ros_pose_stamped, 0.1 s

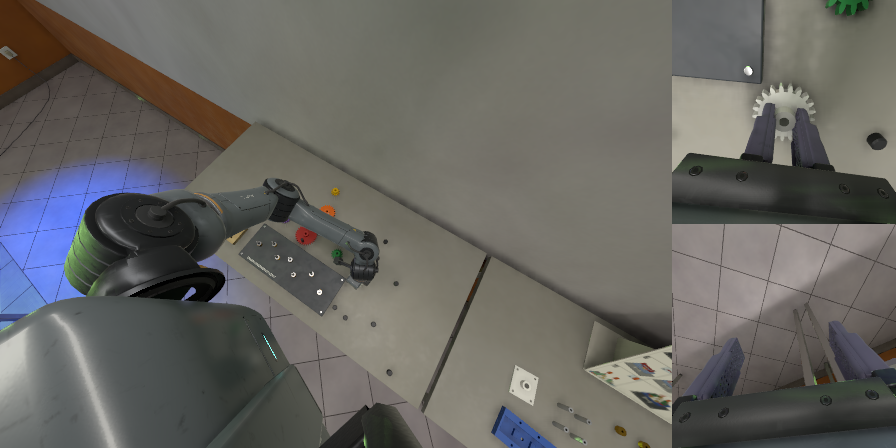R 20 -440 95, 0 0 -100, 0 100 0, 94. L 331 94 24, 0 0 -100, 97 26 0, 22. Base. Head 54 69. Camera 193 45 929, 21 29 -93, 81 -59 0
right_pose: {position: {x: 0.0200, y: -0.4404, z: 0.0952}, orientation: {x: 0.000, y: -1.000, z: 0.000, w: 0.000}}
right_gripper: {position: 0.0940}
left_pose: {position: {x: 0.3311, y: 0.0942, z: 0.0239}, orientation: {x: 0.608, y: 0.794, z: 0.000, w: 0.001}}
left_gripper: {position: 0.0219}
base: {forward: 0.0000, left: 0.0000, turn_left: 0.000}
head: {pan: 0.944, tilt: 1.201}

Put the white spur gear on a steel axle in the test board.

right_pose: {position: {x: 0.0202, y: -0.4403, z: 0.0951}, orientation: {x: 0.000, y: -1.000, z: 0.000, w: 0.000}}
left_pose: {position: {x: 0.3299, y: 0.0950, z: 0.0392}, orientation: {x: 0.601, y: 0.799, z: 0.000, w: 0.001}}
left_gripper: {position: 0.0000}
base: {forward: 0.0001, left: 0.0001, turn_left: 0.000}
head: {pan: 0.941, tilt: 1.201}
